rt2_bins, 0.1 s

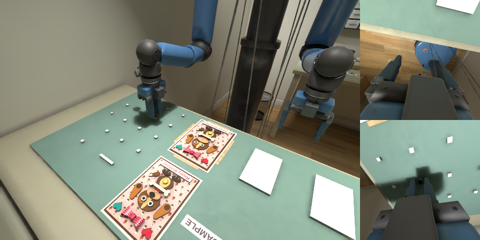R 407 -266 40, 0 0 -100, 98 -20 0, 23. L 283 217 54, 0 0 -100, -15 -99 0, 94. Base. Camera 866 81 423, -72 -37 -59, -47 89 1

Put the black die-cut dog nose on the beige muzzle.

0 128 128 128 128 128 132 193 128 128 128 128 128 128 0 128 128 128
